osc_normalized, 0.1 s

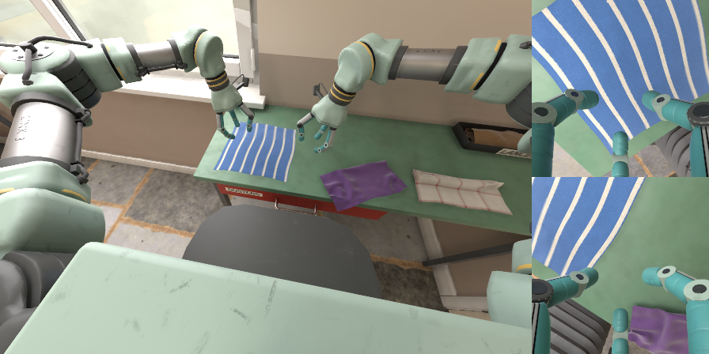R 527 -62 837, -3 22 -98, -1 -98 -22, 53, tips 0 -35 147, 30 17 147, -30 17 147. L 546 186 831, -2 -25 -97, -1 -97 25, 53, tips 0 35 147, 30 -17 147, -30 -17 147. Base. Head 10 56. Camera 96 13 1243, 55 10 -83, 17 -98 0

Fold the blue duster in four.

[0.021, 0.079, -0.028, 0.011, -0.009, -0.007, 0.25, 0.000, 0.000, 0.000, 0.000, 0.000, 0.000, 0.000, 0.000, 0.000, 0.011, 0.031, -0.041, 0.002, -0.006, -0.003, 0.25, 0.000, 0.000, 0.000, 0.000, 0.000, 0.000, 0.000, 0.000, 0.000, 0.000, 0.000, 0.000, 0.000, 0.000]
